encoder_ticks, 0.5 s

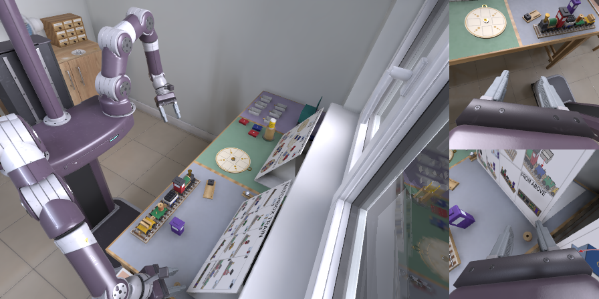R joints 14 64 43 28 -117 -52 -118, 628 -165 68, 35 63 -69, 87 -49 -1, 47. L joints 99 21 43 107 50 48 9, 154 410 154, 62 -29 -73, -43 -90 -1, 62. Torso joints 722. Base. Camera 826 -364 891, -31 67 -68, 86 49 9
2202,2773,2533,2369,715,1461,705,47,3173,2291,2537,3271,2612,2595,2145,62,722,0,0,2048

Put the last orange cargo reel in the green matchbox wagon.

2202,2790,2530,2358,726,1475,698,47,3173,2291,2537,3271,2612,2594,2145,62,722,0,0,2048
